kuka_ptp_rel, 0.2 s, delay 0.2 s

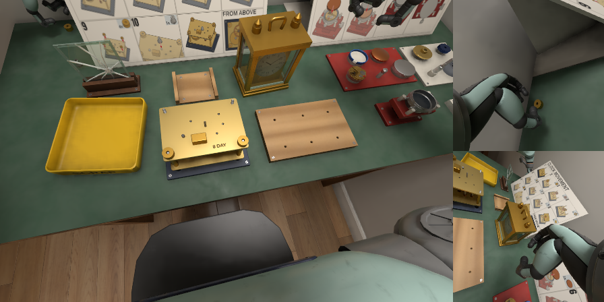R joints 43 106 -3 113 145 -84 17, 454 -313 173, -8 0 -100, 73 68 -6, 12, tips 14 22 90, 14 56 92, 6 36 62. L joints 88 50 -47 41 118 -77 -23, 745 279 28, 8 0 -100, -67 74 -5, 16, tips 14 -19 91, 14 -60 92, 5 -36 63. Torso joints 135. Base. Head -12 53. Camera 201 -16 364, 34 -12 -93, -20 -98 6

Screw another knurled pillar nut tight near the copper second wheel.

R: PTP_REL {A1 -0.06, A2 0.04, A3 0.05, A4 0.01, A5 0.02, A6 0.04, A7 -0.03}
L: PTP_REL {A1 -0.79, A2 -0.46, A3 0.21, A4 -0.37, A5 -0.36, A6 0.87, A7 -0.97}
L: GRIP(16.7)
